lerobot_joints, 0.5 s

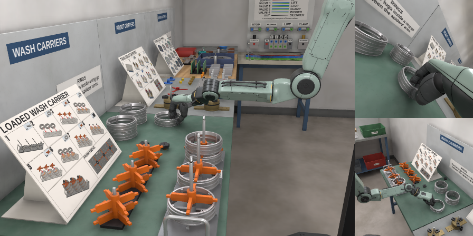R joints 6 9 80 -41 -46 51, 679 -158 30, 26 -22 -94, 72 -60 34, 4, tips 20 45 148, 31 68 150, 8 69 150, -13 48 76. Torso joints 777. Base. Camera 449 1183 543, 16 -92 -35, -99 -16 -2
{"j1.pos": 6.3, "j2.pos": 9.0, "j3.pos": 80.5, "j4.pos": -40.6, "j5.pos": -45.6, "j6.pos": 50.9, "grip.pos": 3, "thumb_x.pos": 19.8, "thumb_y.pos": 45.4, "thumb_z.pos": 147.8, "index_x.pos": 30.7, "index_y.pos": 67.7, "index_z.pos": 150.5, "middle_x.pos": 7.7, "middle_y.pos": 68.9, "middle_z.pos": 149.7, "ring_x.pos": -13.4, "ring_y.pos": 48.2, "ring_z.pos": 75.9, "t1.pos": 776.9, "forward.pos": 0.0, "left.pos": 0.0, "turn_left.pos": 0.0}

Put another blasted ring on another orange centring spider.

{"j1.pos": 6.2, "j2.pos": 8.6, "j3.pos": 83.1, "j4.pos": -39.5, "j5.pos": -47.3, "j6.pos": 49.0, "grip.pos": 0, "thumb_x.pos": 22.6, "thumb_y.pos": 68.0, "thumb_z.pos": 138.8, "index_x.pos": 27.8, "index_y.pos": 53.1, "index_z.pos": 144.8, "middle_x.pos": 7.0, "middle_y.pos": 57.5, "middle_z.pos": 143.9, "ring_x.pos": -13.4, "ring_y.pos": 49.4, "ring_z.pos": 70.1, "t1.pos": 777.0, "forward.pos": -0.1, "left.pos": 0.0, "turn_left.pos": 0.0}
